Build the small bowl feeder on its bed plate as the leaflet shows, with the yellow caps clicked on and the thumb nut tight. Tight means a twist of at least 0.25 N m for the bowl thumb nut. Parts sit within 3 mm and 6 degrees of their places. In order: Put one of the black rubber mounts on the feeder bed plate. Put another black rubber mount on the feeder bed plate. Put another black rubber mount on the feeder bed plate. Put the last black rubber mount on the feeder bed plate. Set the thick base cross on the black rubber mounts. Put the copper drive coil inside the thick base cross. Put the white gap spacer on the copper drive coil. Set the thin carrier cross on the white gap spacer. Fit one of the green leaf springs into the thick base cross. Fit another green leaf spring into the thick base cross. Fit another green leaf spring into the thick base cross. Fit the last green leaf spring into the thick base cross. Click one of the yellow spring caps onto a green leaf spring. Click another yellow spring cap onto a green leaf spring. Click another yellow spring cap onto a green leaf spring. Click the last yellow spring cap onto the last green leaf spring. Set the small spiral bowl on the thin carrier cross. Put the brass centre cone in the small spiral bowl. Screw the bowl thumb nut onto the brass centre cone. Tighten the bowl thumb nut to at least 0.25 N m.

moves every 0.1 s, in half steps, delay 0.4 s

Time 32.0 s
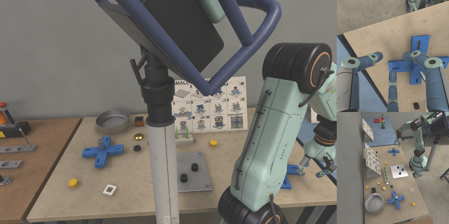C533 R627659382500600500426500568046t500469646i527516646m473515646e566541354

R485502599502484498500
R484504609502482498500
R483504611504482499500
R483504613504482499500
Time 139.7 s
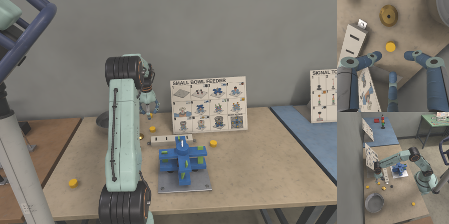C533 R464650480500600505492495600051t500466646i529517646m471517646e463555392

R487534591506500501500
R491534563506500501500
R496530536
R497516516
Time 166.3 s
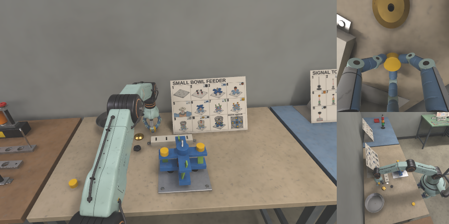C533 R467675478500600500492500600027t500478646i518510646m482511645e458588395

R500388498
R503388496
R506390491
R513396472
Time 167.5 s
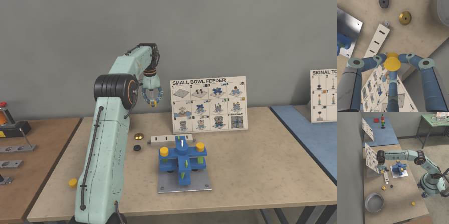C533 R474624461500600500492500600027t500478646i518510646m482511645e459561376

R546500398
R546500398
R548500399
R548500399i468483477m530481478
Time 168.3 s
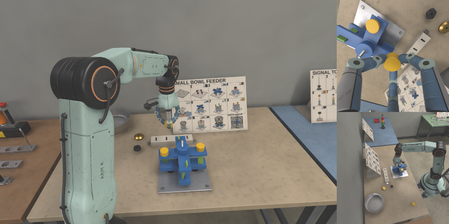C533 R494623416499600501492499600027t500478646i518510646m482511645e456539341

R534550431
R522564455
R512558480
R503538492
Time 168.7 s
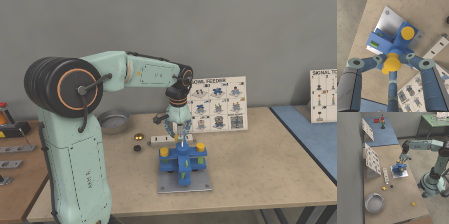C533 R504624394499600500492500600027t500478646i518511646m482511645e451536330

R500516498
hold
hold
R501506504
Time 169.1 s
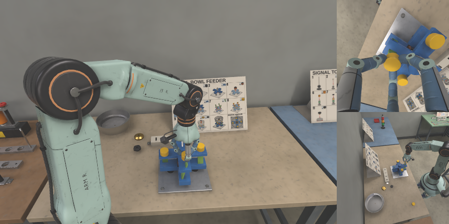C533 R509636383499600500492500600027t500478646i518511646m482511645e451536330

R501512506
R501510504
hold
R500508500
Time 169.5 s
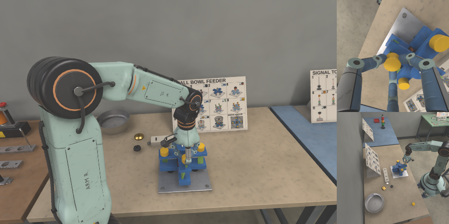C533 R509638383499600499492501600027t500478646i518511646m482511645e452536331

R500514500i469482477m531483478
R500518500
R500520500
R500520500
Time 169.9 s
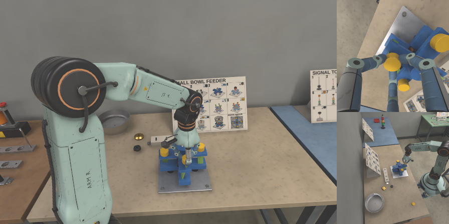C533 R509640384500600499492501600027t500478646i518511646m482511645e453536332

R500516500
R500510500
hold
R500502502
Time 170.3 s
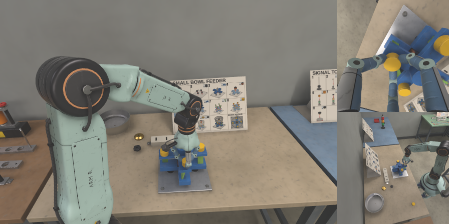C533 R509644384499600499492501600027t500478646i518511646m482511645e454537333

R500498502
R502494502
R502494500
R500496500
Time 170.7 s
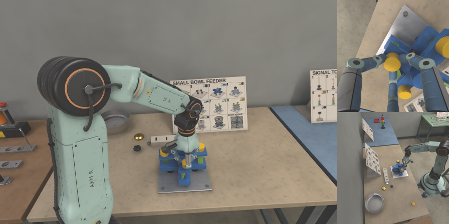C533 R509645383499600499492501600026t500477646i518510645m482511645e454537334

hold
hold
hold
R500500500t500513494i483490491m517490491
R500504500t500500501i499500500m501500500
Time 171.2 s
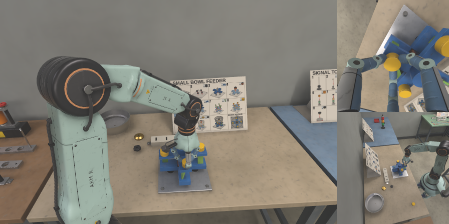C533 R509644383499600499492501600027t500478646i518511645m482511645e454537333

Rt500498500i502501500m498501500
R500498500t500497500i503502500m497502500
R500478500t500492499i508505500m492505500
R492456501t500490500i509506500m491505500
R460452507t500494500i507504500
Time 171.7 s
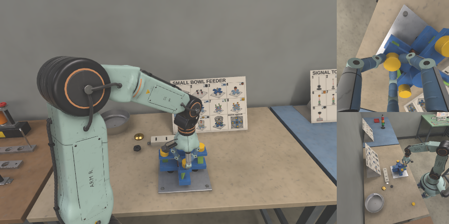C533 R509644383500600499492501600030t500476646i519511646m481512646e454537333

R424466516m497501501
R401482520
R391494520i500500501
R387498519
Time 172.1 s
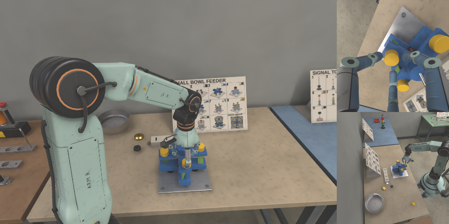C533 R507638384500600499492501600048t500467646i527516646m473516646e452536331

R389500520t500500501
R387500517
R388500515501502504500
R387500511
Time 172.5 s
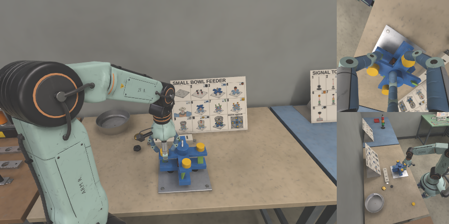C533 R486635388501600499492501600051t500466646i529517647m471517647e446535322

R387502507
R386502505
R384500501
R383500496
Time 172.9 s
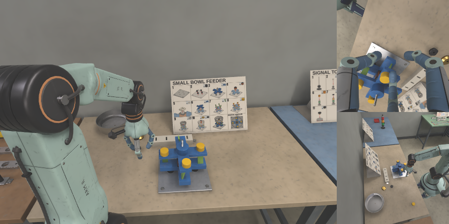C533 R462634392501600499493501600051t500466647i529517647m471517647e446534316

R386500493
R388502491
R387502487
R385504484
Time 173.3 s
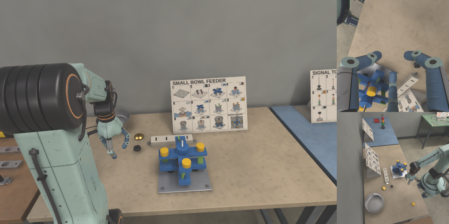C533 R438634393501600500493500600051t500466647i529517647m471517647e451534315

R389508483
R397524485
R409544488
R430566492
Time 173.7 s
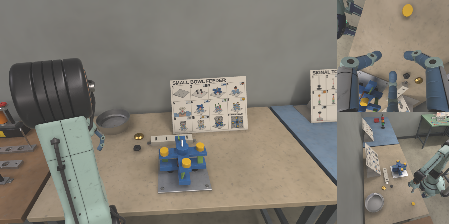C533 R413634390501600500493500600051t500466647i529517647m471517647e452535321

R452584494
R476590498
R492588499
R498574500
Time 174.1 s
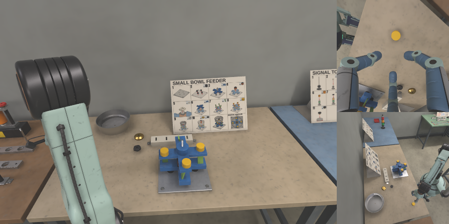C533 R393641388501600500493500600051t500466647i529517647m471517647e446536331

R500552500
R500528500
hold
hold
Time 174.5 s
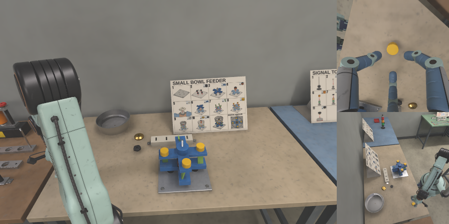C533 R388660387500600500493500600051t500466647i529517647m471517647e437540341

hold
R500524500
R502544498
R502548500
R500542500
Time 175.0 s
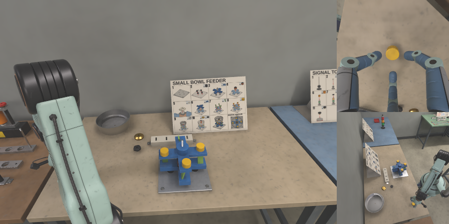C533 R388665387500600500493500600051t500466647i529517647m471517647e434542344

R500524500
R500508500
hold
hold
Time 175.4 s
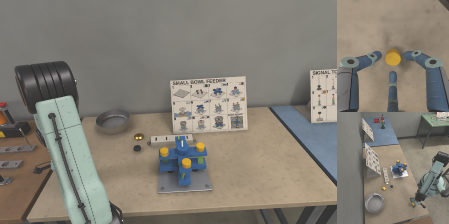C533 R388672387500600500493500600051t500466647i529517647m471517647e431544348

Rt500506500i495497500m505497500
hold
Rt500506500i495497500m505497500
Rt500506500i495497500m505497500
Rt500506500i495497500m505497500
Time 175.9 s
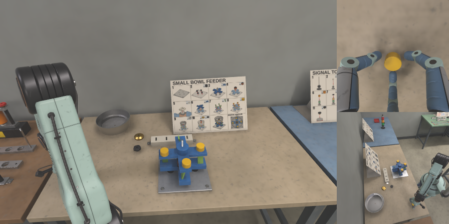C533 R388675387500600500493500600051t500466647i529517647m471517647e429545350

Rt500506500i495497500m505497500
Rt500506500i495497500m505497500
Rt500506498i492495497m507496497
Rt500516492i480488488m520488489
